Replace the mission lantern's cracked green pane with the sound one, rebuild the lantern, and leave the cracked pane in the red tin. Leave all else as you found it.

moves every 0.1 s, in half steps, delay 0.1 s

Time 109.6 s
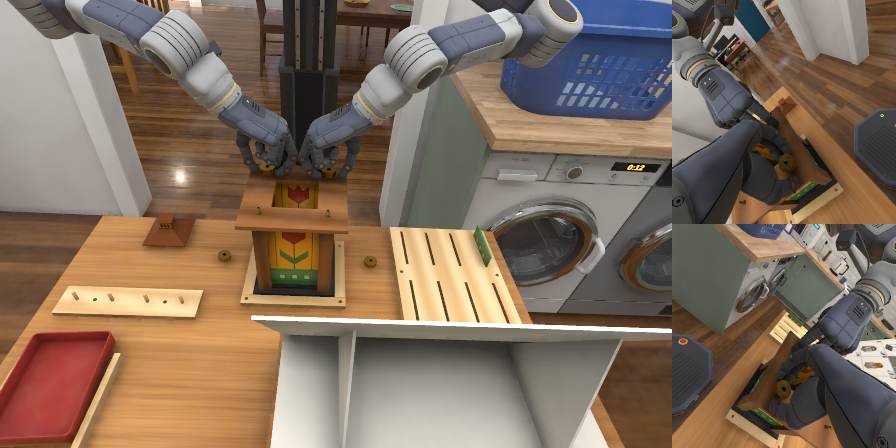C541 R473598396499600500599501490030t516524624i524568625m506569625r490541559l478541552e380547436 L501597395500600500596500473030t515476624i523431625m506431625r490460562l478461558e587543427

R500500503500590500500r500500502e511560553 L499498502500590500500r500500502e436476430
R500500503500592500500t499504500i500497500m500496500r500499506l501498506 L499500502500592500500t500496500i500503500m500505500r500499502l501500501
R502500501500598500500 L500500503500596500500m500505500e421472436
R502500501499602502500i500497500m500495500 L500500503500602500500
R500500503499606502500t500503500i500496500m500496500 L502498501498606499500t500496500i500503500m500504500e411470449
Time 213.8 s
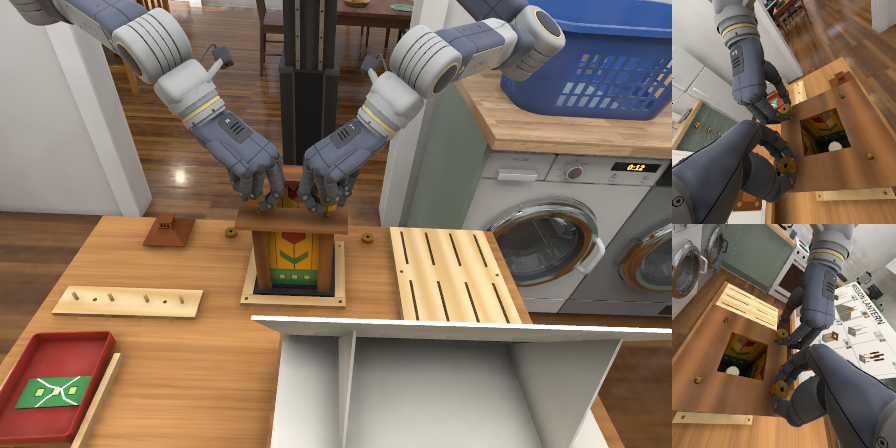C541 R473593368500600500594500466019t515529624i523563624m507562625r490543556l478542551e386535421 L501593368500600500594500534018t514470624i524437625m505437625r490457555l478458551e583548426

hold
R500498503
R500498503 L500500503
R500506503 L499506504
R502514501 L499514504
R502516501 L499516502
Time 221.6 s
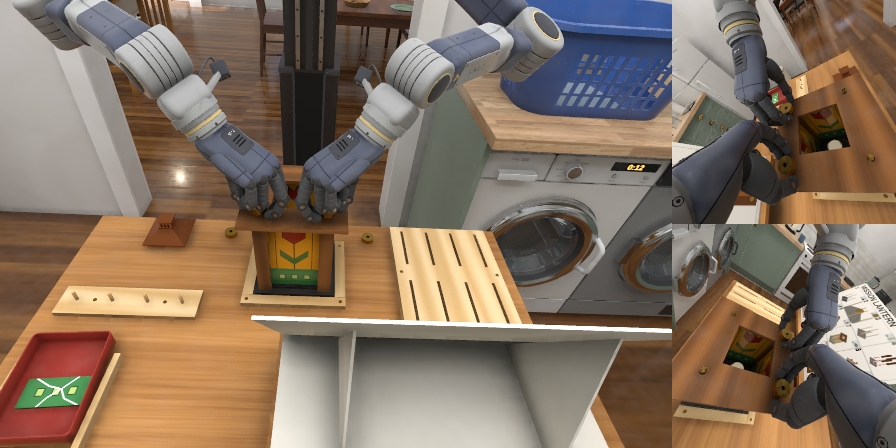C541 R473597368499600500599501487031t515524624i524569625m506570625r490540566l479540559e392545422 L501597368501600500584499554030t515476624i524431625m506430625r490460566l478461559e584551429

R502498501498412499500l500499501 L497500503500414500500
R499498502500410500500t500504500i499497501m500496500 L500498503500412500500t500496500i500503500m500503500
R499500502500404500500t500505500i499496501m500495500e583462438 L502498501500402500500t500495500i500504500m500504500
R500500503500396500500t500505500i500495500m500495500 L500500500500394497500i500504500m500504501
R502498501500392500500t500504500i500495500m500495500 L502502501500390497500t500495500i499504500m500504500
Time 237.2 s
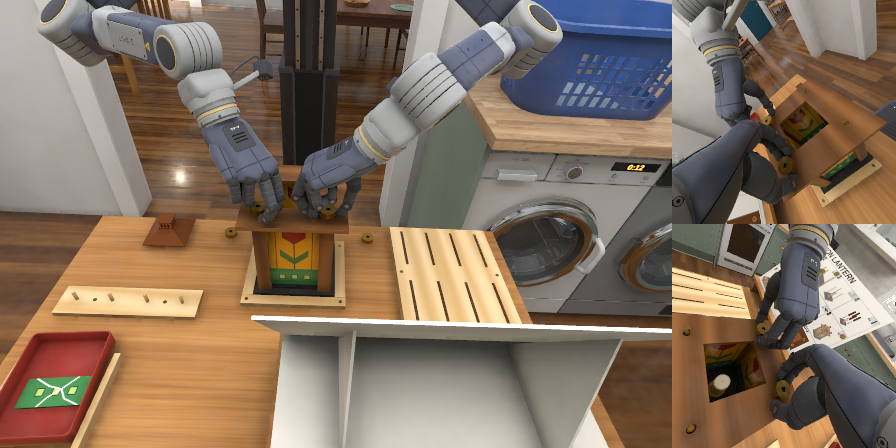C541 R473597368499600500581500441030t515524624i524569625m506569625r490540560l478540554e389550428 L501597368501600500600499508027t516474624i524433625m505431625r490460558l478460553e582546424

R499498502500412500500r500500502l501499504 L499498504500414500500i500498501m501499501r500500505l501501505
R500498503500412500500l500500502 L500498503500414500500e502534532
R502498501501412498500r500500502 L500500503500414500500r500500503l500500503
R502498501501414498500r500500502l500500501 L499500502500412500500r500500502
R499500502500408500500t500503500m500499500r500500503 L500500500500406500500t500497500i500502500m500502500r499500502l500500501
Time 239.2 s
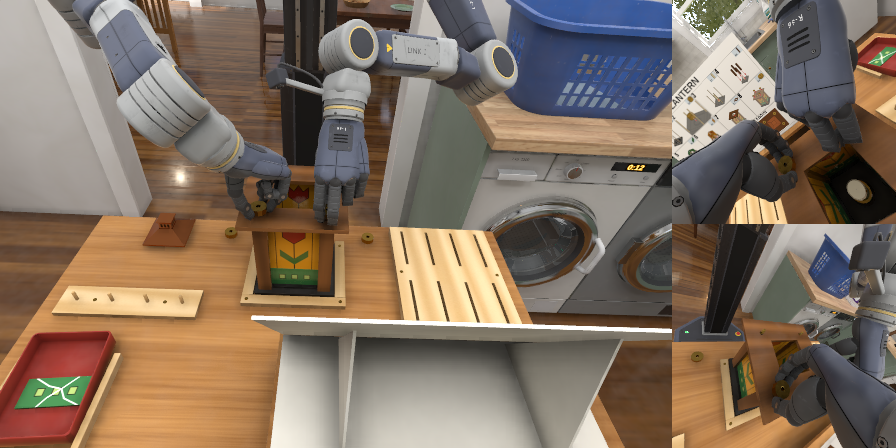C541 R473597368499600499582501558018t514530624i524563624m506563625r490540559l479540553e405542412 L501597368501600500525499597019t517469624i524436625m506436624r490459558l479460553e577560432

R500498503498596499500e430532559 L500500503502596501500
R500498503498590499500 L500498503500590503500
R499498504500586497500m499490496r499501499l500501499 L499498502500586503500t499482494r499499499l500499499
R499498504498584499500e464512538 L499498502500584503500
R500498503500582500500 L499498502500582503500
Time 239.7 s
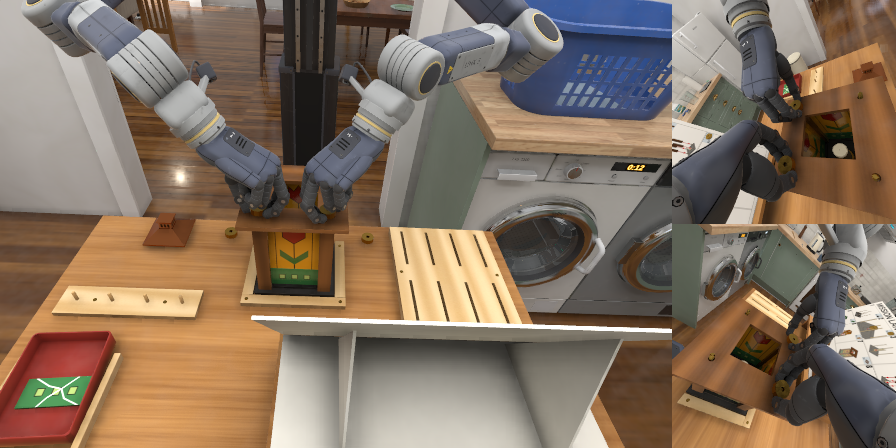C541 R473597368500600500596500474018t514530624i524563625m506564625r490541557l479541552e390548426 L501597368501600501591499542019t516469624i523436625m506436624r490458556l478459551e584547426

R500498503500582500500t504519493r500502499 L499498502499584502500
R500498503498584499500 L497498503499586502500
R500498503498586499500 L497498503500586500500
R500498503500594500500 L497498503500592500500
R500498503499602502500e568546488 L497498503500602500500e407456433
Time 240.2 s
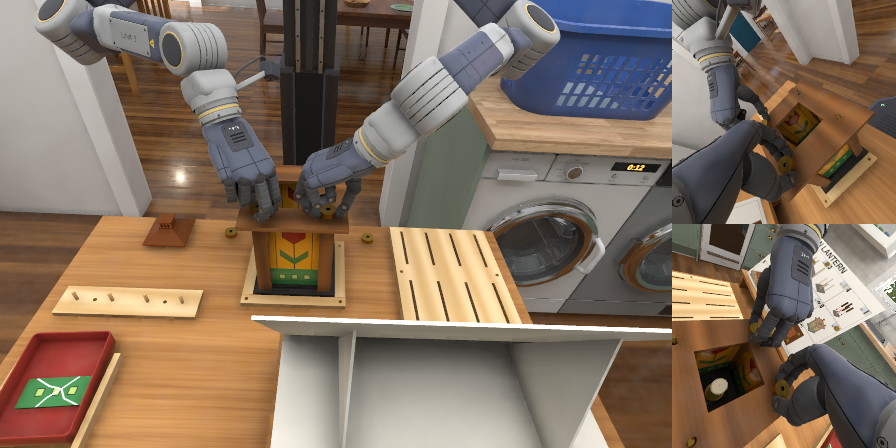C541 R473598368501600501547500412018t515530624i524563625m506563625r490543556l478542551e394558431 L501597368500600500593500463019t516469624i523436625m506436624r490458556l478458551e569542413

R500498503499608502500t502510498i499495499m500495499 L496498505500608500500t499491497i500504499m500504499
R499498502499610502500t499500500i500499500m500499500e595520461 L496498505500610500500t499500500i500500501m500501500
R500498503499560502500t500499500i500502500m500502500 L498498506501560498500t500501500i500498500m500498500
R500498503499470502500t500498500i500503500m500503500 L498498506500470497500t500502500i500497500m500497500
R499498504500410503500t501497500i500504500m500504500e427482526 L501500506500412497500t500502500i500497500m500496500e588532535
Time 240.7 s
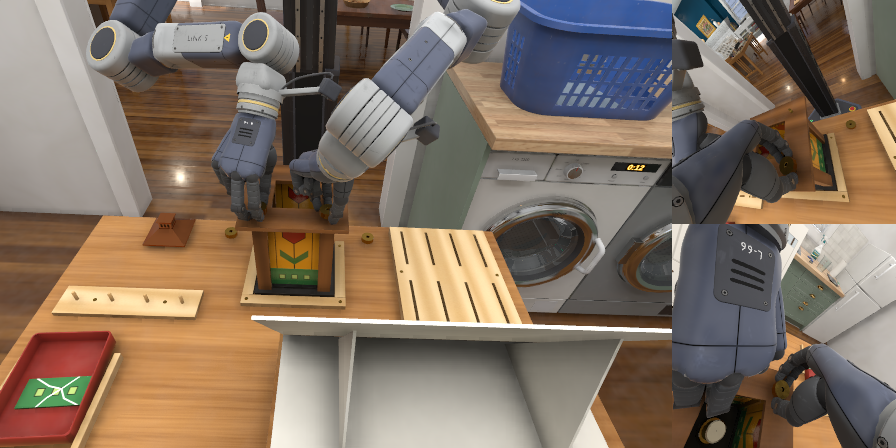C541 R473597368501600500477500403022t514528624i524565625m506565625r490543556l478542551e407563428 L500597368500600500545500411023t516473624i523435625m506435625r490458556l478458551e554536405

R499498504500392503500i500502500m500503500 L502498504498394499500i500498500
R500498503499394502500i500501500m500502500e427454511 L502500504500394500500i499500500e594538558
R499500502500404500500t500499500i500501500m500502500r500500503l500500503 L502500501500402500500i500501500
R499500502501410498500t500499500i500502500r500499504l500499503 L502500501500410500500
R497498500500414497500r500498507l501498506 L500498503499414502500t500501500i500499500m500499500r500500503l500501503e552520550
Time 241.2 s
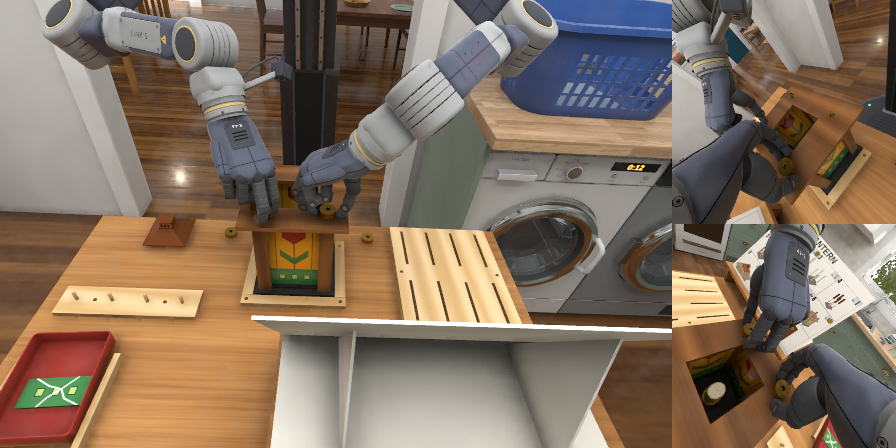C541 R473597369499600500565501424029t515525624i524568625m506569625r490543558l478542553e389551429 L501597368501600500599499485027t516474624i523433625m506432625r490458556l478458551e578545420

R497498500498416499500t500499500m501501500 L500498503499416502500t499502500i500498500r500501504
R500498500498414499500r500499504 L499498504500418500500r501503505l501502506e520532545
R502498501500414500500l500500502 L499500504500416500500i500498500r500501505l500501504
R502498501501414498500r500500502 L499500502500414500500r500500504l500500503e493540531
R502498501501412498500 L499500502500412500500m501499500r500499503l500500502
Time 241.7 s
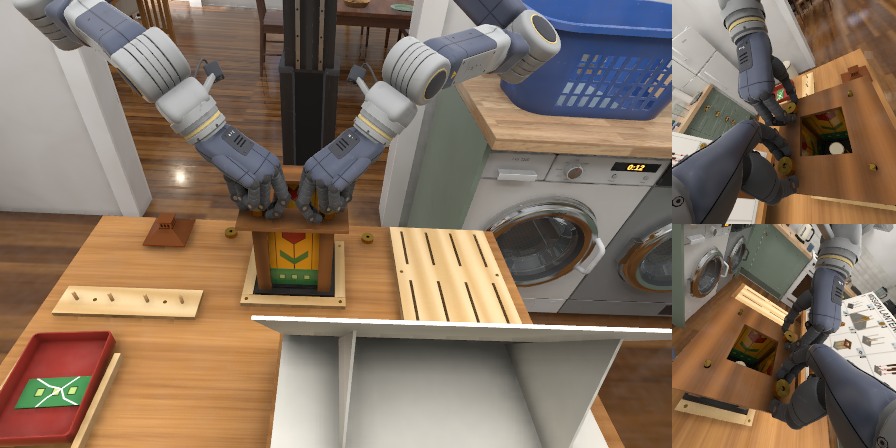C541 R473597368499600500600501495031t515524624i524569625m507570625r490541564l479540558e394544420 L501597369500600500579500561030t515476624i523431625m506431625r490460562l478460557e583553431

R502498501500410500500t500504500i500497500m500496500l500499501 L502498501498410499500t500496500i500503500m501503500r500500503l501501503
R499500502500404500500m500495500r500499501 L500498503498404499500t500495500
R499500502500396500500t500504500i500497500e600458439 L500500503501394498500i500504500m500504500e424538480
R500498503499392502500t500504500i500497500m500495500 L500502503501390498500t499496500i500504500m500504500
R502498501499406502500t499499500i500497500m499500500 L500502503500406497500t499496500m500499500e420510462
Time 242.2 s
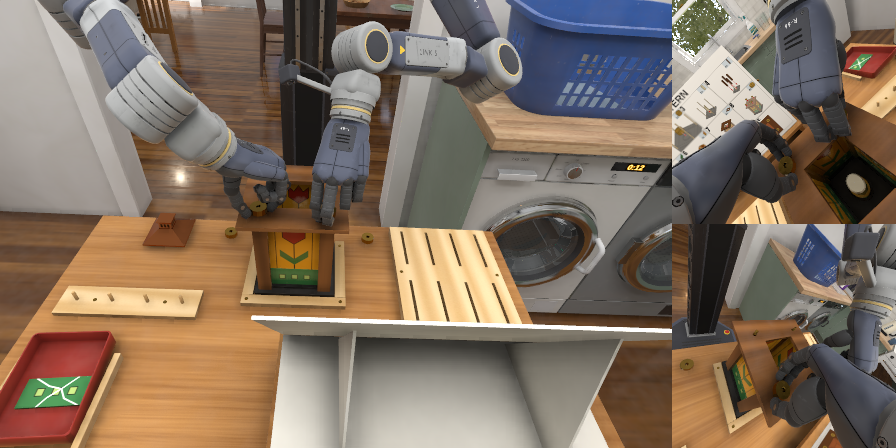C541 R473597368500600500563500577024t516527624i524566625m507566625r490540566l478539560e418535405 L501597368499600500499500600023t515472624i523434625m506434625r490460566l479461560e566565430

R500500503500484500500i500497501m500501500 L500500503500484497500t500499500i500499500m500499500
R499500504499566502500t499508498i499499500m500497499r500500499e434522521 L500500503500566497500t502492497i500502499m499504498r500500499l500500499
R496500505499602502500t501517496i498495498m500492497r500500497l501501498 L501500506501602498500t502483495i499506498m499508497r500500497l501500497
R497500503500608500500t502522493i498492497m499489496e398538554 L502500504501608498500t501479493i499509498m500510497e579462517
R499498502500602500500r500500497l501501497 L502500501500602500500r500500497l501499497
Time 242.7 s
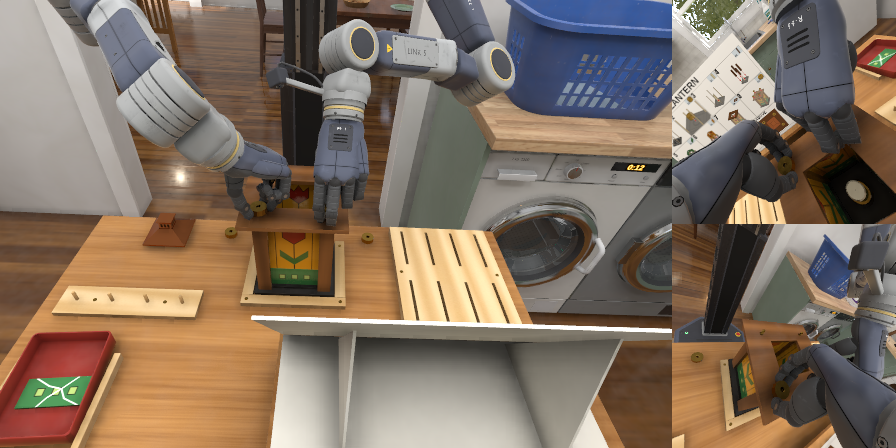C541 R473597368500600500582500558020t514529624i523563625m506564625r490540564l479539558e405540411 L500597369500600501525499597019t517469624i523436625m506434624r490460564l479461558e576561433

R500498503498596499500t504520494i499491498m500489496r500500497 L503500503500596500500i499508498m500510497r500500497l501500497
R500498503498592499500i499491497r500500497l500500498e438522555 L502498501500592500500t499481494
R500498503498588499500t503517495i499492498m500490497r500500497l500500498 L503498500500590503500r500500497l500500498
R500500503498586499500t503519494i499491497m499489496r500500497l500500498e471528546 L501498498500588503500l500500498
R500498503498584499500l500501498 L500498500499584502500m500510496r500499497l500500498
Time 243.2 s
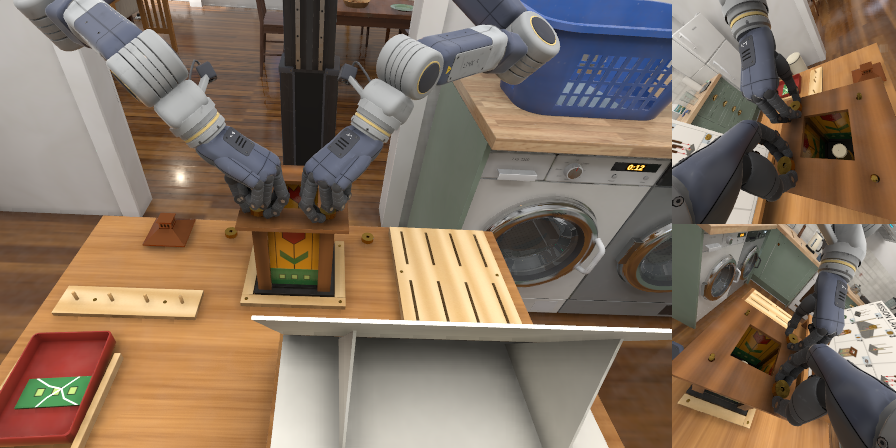C541 R473597368500600500596500473019t514530624i524563625m506564625r490540560l479540555e389547426 L501597369501600500591499541018t517469624i523437625m506435625r490460560l479461554e583548427

R500500503500584500500r500501497l500501498e500534528 L500498500500584500500
R500500503500584500500t504519494m500489495l500501498 L498498499502586501500r500499498l500499499
R499498502500586500500 L497498500502588501500
R499498502499594502500 L497498500500596503500
R500498503499602502500t503518494i498492497r500501499l500501499e570542487 L497498500502604501500t498482494i499507498m500509497r500499499l500499499e405456433
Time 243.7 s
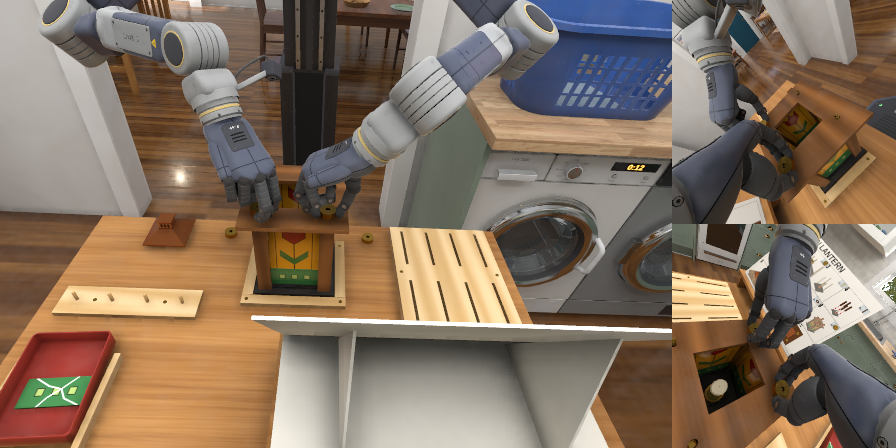C541 R473597368501600500545500411018t515530624i524563625m506564625r490541557l478541552e395559432 L501597368501600500592499462018t517469624i523437625m506435625r490459557l479460552e569542413

R499498502499608502500t501509498i499496499m500495498r500501500 L496498502500610500500t499491498i500503499m500504499
R499498502499610502500t499500500i501500500m500501500r500500501l500500501e595518461 L496498502500610500500t500501500i500499500m499500500r500501500l500501500
R499498502499582502500t500499500i500502500m500502500r500499501l500499501 L495496503502582501500t500502500i500498500m500498500r500501501l500501501
R499498504500536503500t500498500i500503500m500503500 L496496505502538501500t500502500i500497500m500497500
Rt501497500i500504500m500504500 Lt499503500i500497500m501496500
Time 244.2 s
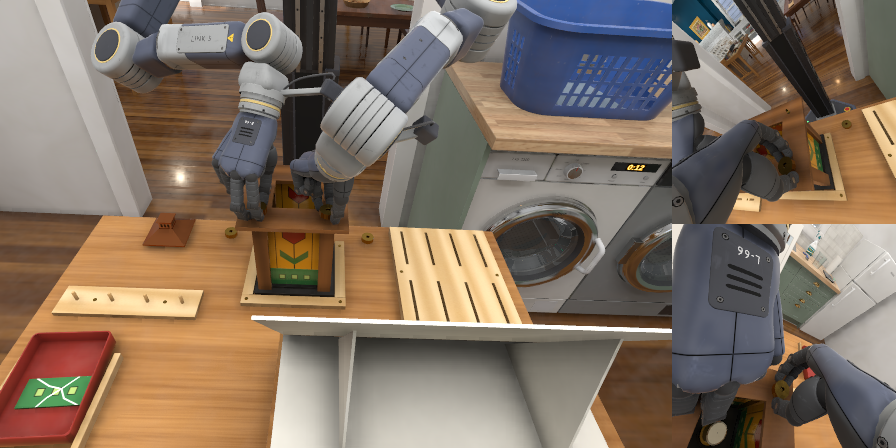C541 R473597368501600499462500408023t513527624i525565625m506565625r491541557l478541552e413564425 L501597368500600500531500405023t518472624i524435625m506434625r491460557l478460552e547533403

Ri500504500 Lm500498500
R500500503i500502500m500503500r500500501l501500501 L499498504
Rt500498500i499502500r500500502l500500502
R500500500500490500500t501499500r499501505l501497503 L500500503500490500500
R500500500500448500500r500500504l501498503e453494516 L500500503500448500500e550514512
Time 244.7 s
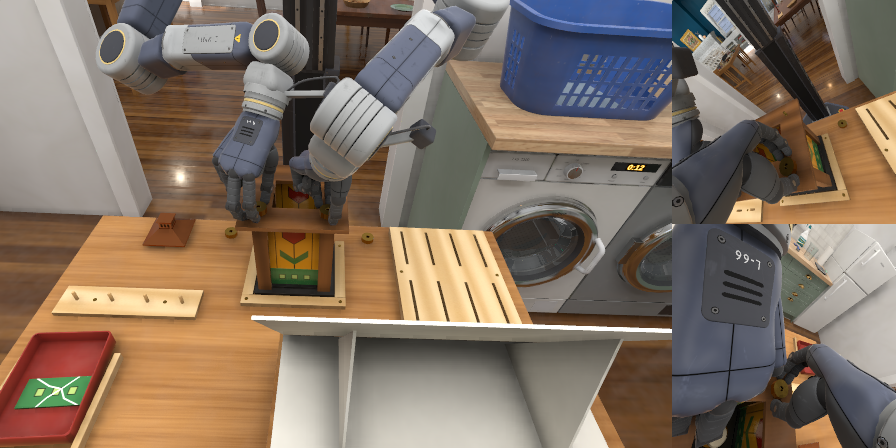C541 R473597368500600500462500408030t514524624i524569625m506570625r491540559l478541554e413564426 L501597368500600500530500405028t517475624i524432625m506431625r491459558l478460552e547534403

R500500503500408500500l501499503 L500500503500410500500t499501500i500499500r500500501l501500501
R499498504500394500500r500500502e412476529 L502498504499394502500r500500502l501500502
R499498504500392500500t499499500r500500502l500500502 L502498504499392502500e602542559
R499498504498398499500l500500502 L500498503499398502500t500501500r500500502l500500502
R499500502500406497500r500500502 L499498502500406503500i500499500m500499500r500500502e569532558
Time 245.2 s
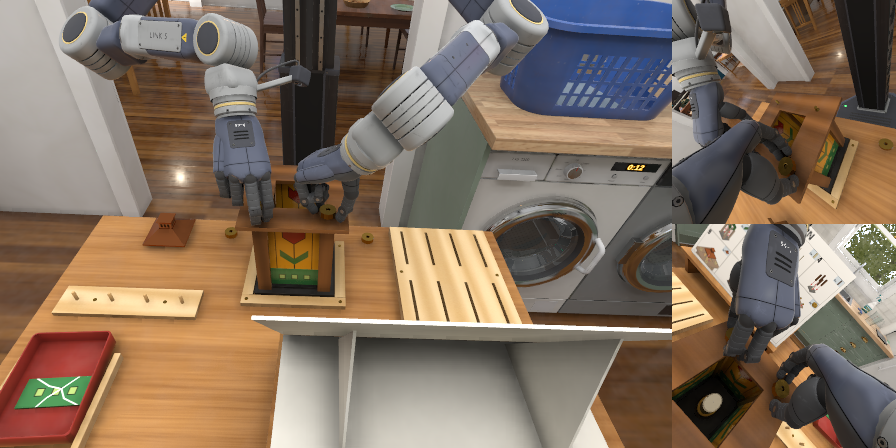C541 R473597369499600500546501411031t515524624i524570625m506570625r490540564l479539558e392556431 L501597368501600500592499461029t516475624i524432625m506431625r491459560l479460554e573544416

R497498500501412498500l500500501 L499498502500410503500t499501500r499500503l500501503
R498498499498416499500l500500501 L500498503500414500500r499500504
R500498500500416497500 L500498503500418500500l501501503
R502498501501416498500 L499498504499418502500r500500502
R502498501500416500500 L499498504500416500500r500500502l500500502
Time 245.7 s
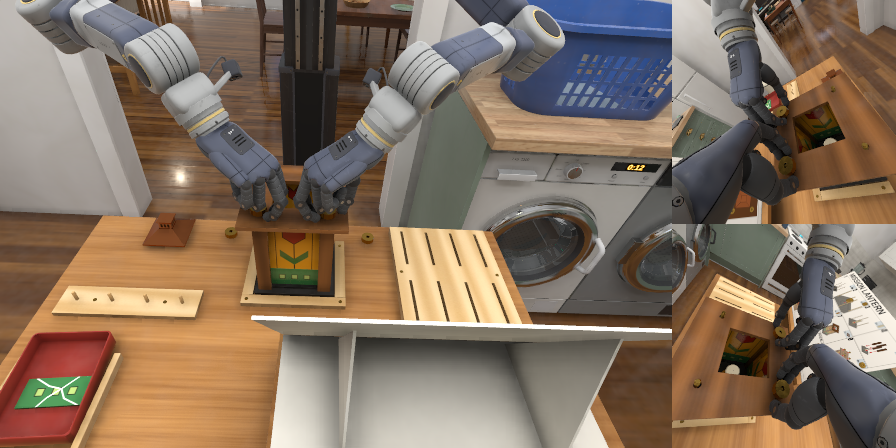C541 R473597368499600500597501474031t515524624i524570625m506570625r490541565l479539559e391546423 L501597368501600500591499542031t515476624i524431625m506430625r490460564l479461558e584549428

R500498503498416499500 L497500503500416500500
R499498502500414500500r500500501 L499500502500414500500t500499500
R499500502500406500500t500505500i500496500m500495500e577464439 L500500500500406500500t500495500i500504500m500504500e453542501
R500500500500398500500 L502500501498396499500
R502498501500394500500i500496500m500495500 L502500501500392497500t500495500i500504500m500504500e416534471
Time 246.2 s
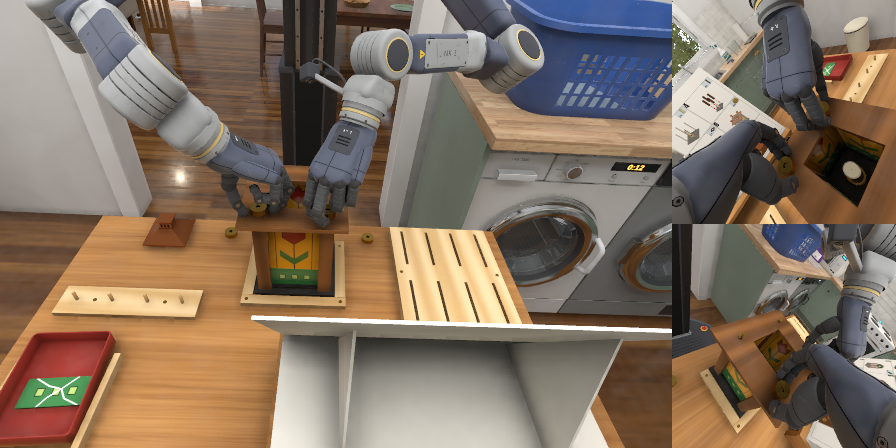C541 R473597368500600500583500556027t515526624i524568625m506568625r490541566l479539559e410539409 L500597368499600500527500596026t515474624i524433625m506432625r490460566l478461559e575560431

R500500503500392500500t500504500i500496500m500496500 L502500501501392498500t500496500i500504500m500504500
R500498503499448502500t499499500i500496500m501500500 L500500503500448497500t500496499i500501500m500501500
R500500503499538502500t499507498i500498499m500497498r500500499l500500499e463508511 L499500504500538497500t501487496i499504499m500504498r500500498l501499498e529490508
R497500503499594502500t500516495i499495498m500494497r500500497l501500497 L502500504501592498500t502482494i499506498m500507497r500500497
R496500505500608500500t502522493i498493497m499490496e395538551 L502500504501608498500t501482494i499507498l501499497e584464524
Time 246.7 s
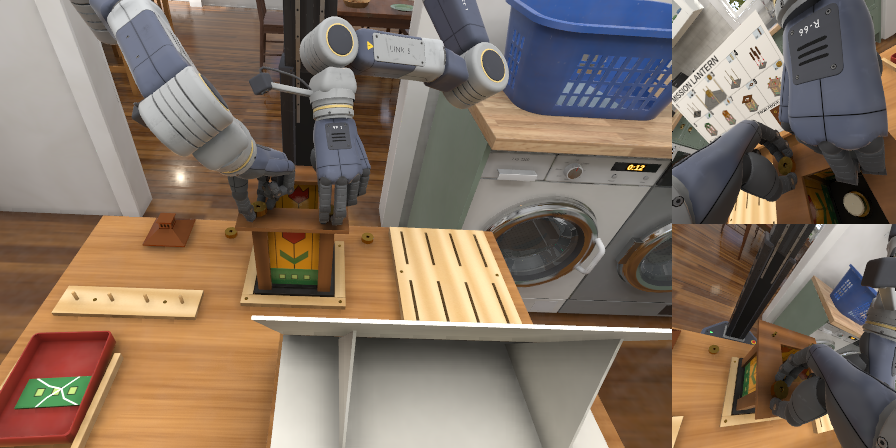C541 R473597368500600500562500579021t514528624i524564625m507565625r490541566l478539559e413538407 L500597368500600500497500600020t516470624i524436625m506435625r490460565l479461558e572561430

R499498504500604500500t504520494r500500497l501501497 L500500503500604500500t500481493i499508497m500509496r500500497
R500498503500596500500t505520494i499492498m499490496r500500497l501500497 L502500501500594500500t500482494r500500497l501500498
R500498503498590499500l500500498e435526555 L502498501500590500500m500509497l500500498
R500498503498588499500r500500497l500500498 L502498501500586500500r500500497l500500498
R500498503498584499500l500500498 L500498500500584503500
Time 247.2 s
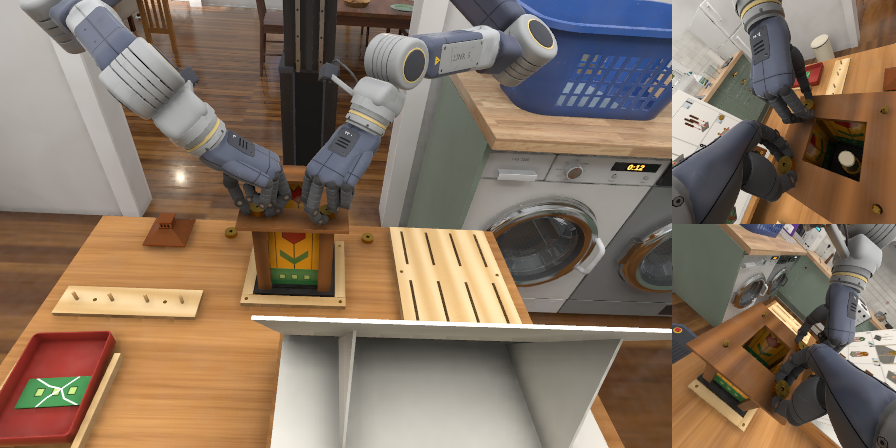C541 R473597368499600500600501498019t514530624i524564625m506564625r491540561l479539555e392545422 L501597369501600500578499563019t517469624i524436624m506435625r490460561l479460555e585548428

R500498503498584499500r499500497l500501498e479536545 L500498500500584503500r500499497l500499498
R500498503498584499500 L500498500502584501500
R500498503498584499500 L499498502502584501500
R500498503500586500500i498491497r500501498l500501499 L497498500502586501500t499482494r500499498l500499498
R500498503499588502500 L497498500500590500500e431470439
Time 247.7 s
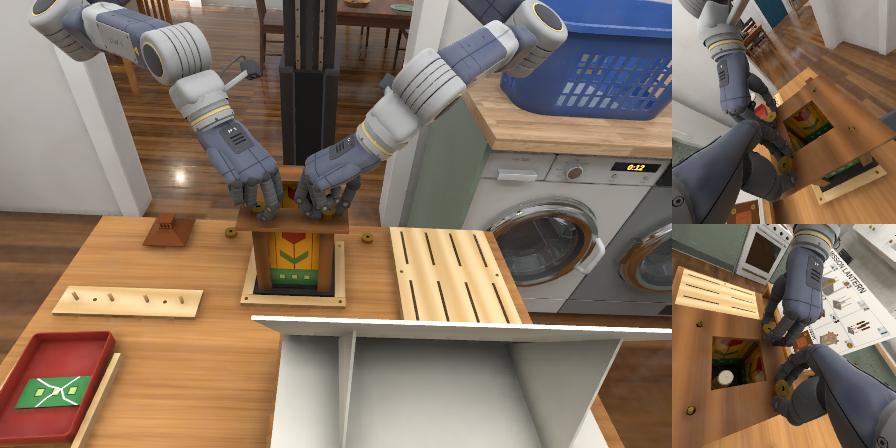C541 R473597368500600501568500427019t515531624i524564625m506564625r490540558l479540552e391555431 L501597368501600500599499488019t517469624i524436624m506435625r490459557l478459553e576544418

R502498501499596502500 L497498503500598500500
R502498501497606500500t503514496i499493498m500492498r500501499 L497498503500606500500t499486496i499506499m500506498r500499500
R499498502497610500500t501505499i500498500m500497500r500500501e589528472 L496498502502610501500t500495499i500502500m500502499r500500501e383456444
R499498502499596502500t500499500i500501500m500501500 L495498503503594500500t500501500i500499500m500499500l500500501
R499498502499518502500t500498500i500502500m500502500 L496498505501516498500t500502500i500498500m500498500
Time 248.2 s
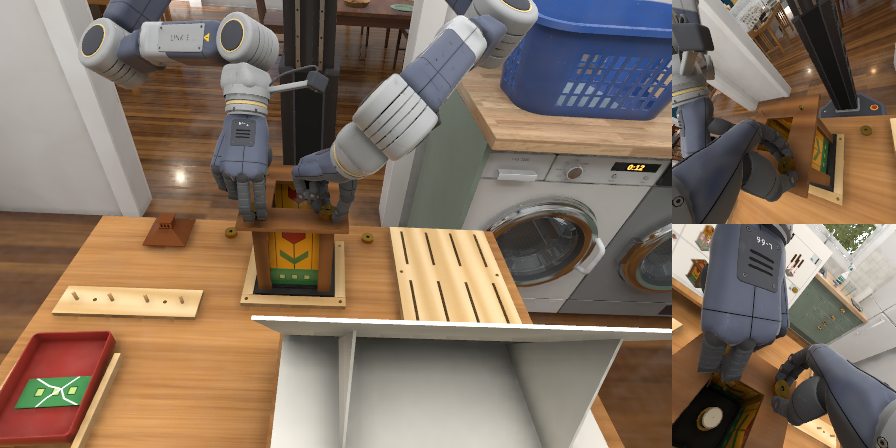C541 R473597368501600500479500402020t515529624i524565625m506564625r490541557l478541551e411564427 L501597368500600500547500412020t517470624i524436625m506435625r490458557l478458551e550533403

R500498503499434502500t500498500i500504500m500504500e445490520 L498498506500436500500t499503500i500497500m500496500e562520522
R499498504499398502500t500498500i500504500m500504500 L499498507500400500500i500497500
R499498504499392502500i500502500m500502500e418462519 L501498506500392500500i500499500m500499500
R500498503500396500500t499498500l500500501 L500498503502398501500
R499500502500404500500t500498500r500499502 L499498502500406503500t500501500l500501501e570526556
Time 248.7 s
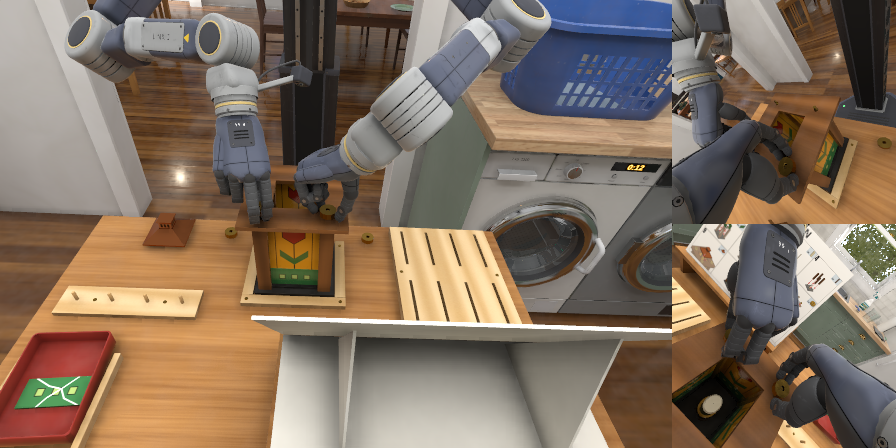C541 R473597369499600500544501410028t515526624i524569625m506568625r490541558l478541552e393557431 L501597368501600500592499460027t517474624i524432625m506431625r490458557l478458552e573542415

R498498499500410497500i500501500m500501500r500500503l500499503 L499498502499410502500t499502500i500499500m500499500r500502503l501502503
R498498499500414497500r500500504 L499498502500414500500r500503503l500500503
R500498500498416499500t500499500l500500503 L499498504500418500500i500498500r500501506l501501505e527528543
R500498500498416499500l500500502 L499498504500418500500t499501500
R499498502501416498500r500500502 L500500503500416500500r500500503e502532530
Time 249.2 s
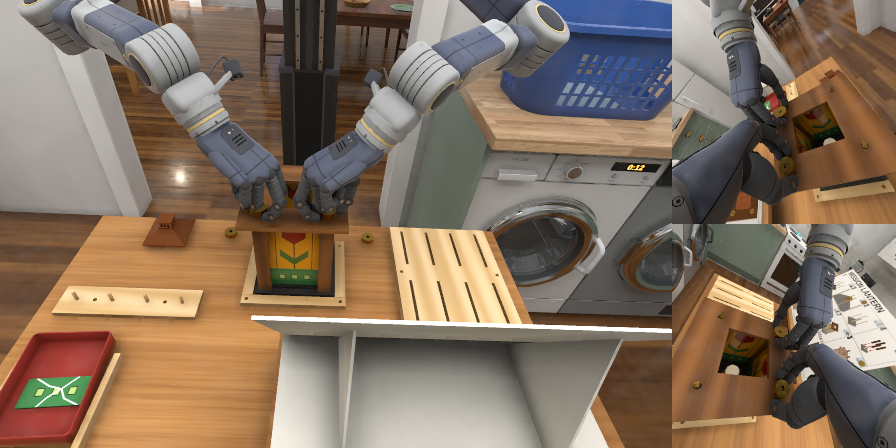C541 R473597368499600500596501472030t515524624i524569625m506569625r490541562l478540555e391547424 L501597369501600500591499541030t516475624i524431625m506430625r490460562l478460556e584548428

R500498503500416500500l500500501 L499500502500416500500r500500502l500500502
R502498501498414499500r500500502l501500502 L499500502500414500500r500500502
R502500501500408500500t500503500m501499500r500499503l501499503 L500500503498408499500t500498500l500500501
R499500502500398500500t501509498i499497499m500496498r500500501l501499501 L502500501498398499500t501491498i499503499m500503499r500499500l501500499e435544489
R500500503500392500500t500505500i500496500m500495500r500500502l500499502 L502500501500392500500t500496500i500503500m500504500r500500501l501501501
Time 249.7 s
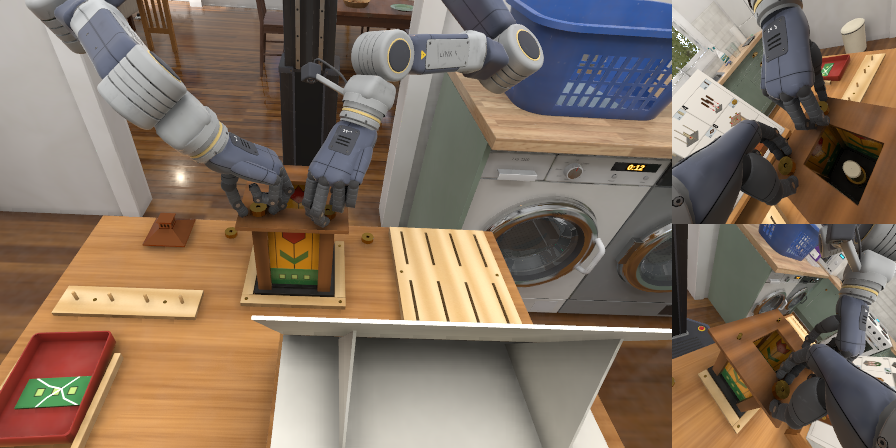C541 R473597368500600500584500555029t515526624i524569625m506569625r490540565l479540558e409540409 L500597369499600500530500595029t515475624i524431625m506430625r490460565l478460559e575560431

R502498501499392502500t499500501r500500501e619452452 L502500501501390498500t500497501i500503501e406522460
R502496501499416502500t498497501m500502501 L500500503501414496500t500504501i500502501m500503501
R500498503499460502500t498498500i500497500 L499500504500458497500t500503500i500504500m500504500
Rt500505499i499500500m500498500 Lt500495499i500501500m500501500
Rt501513497i499497499m500493498r500500498l501500498 Lt501485497i499504499m500504498r500499498l500500498
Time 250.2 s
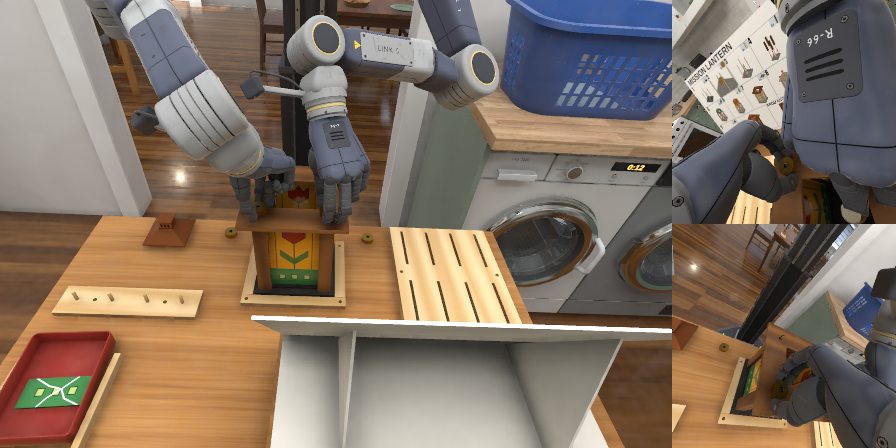C541 R473597368500600500529500596025t515526625i524565625m506568625r490540566l478539560e427533402 L501597368499600499461500592024t515474624i524435625m506435625r490460566l479461560e560564426

Rt502521494i499493498m500489497r500500497 Lt502478494i499508498m500507497r500500497l500500497
Rt502522493i499492498m500491496l501501497 Lt502480494i498510497m500510496l501500497
Ri499492498m500491496r500500497l501500497 L502500501t502480494i498511497m499511496r500500497l501500497
Rr500500497l501500497 Lt501487496i499508498m499508497r500500497
Rr500500497l500500498 L502500501t501485495l500500497
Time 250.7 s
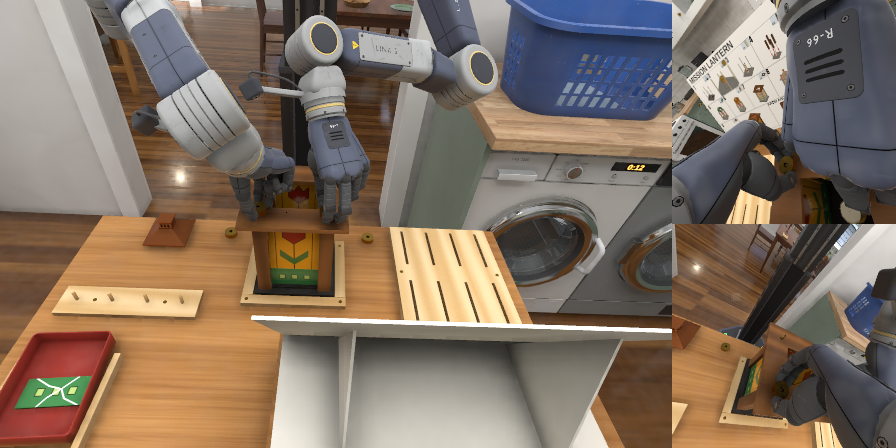C541 R473597368500600500529500596019t515530624i523563625m506563625r490540562l479539556e427533402 L500597368500600500461500592019t515470624i523436625m506435625r491460562l480461556e560564426

Rr500500497l500500498 Lt501482495i499508498m500509497r500500497
Lt501480493i498509497l500500498
Rr500501497l500501498 Lt501479493m500510496r499500497l500499498
R499498504500508500500 L502500501500508500500r499499498
R499500504500546500500 L502500501501546498500e543494514
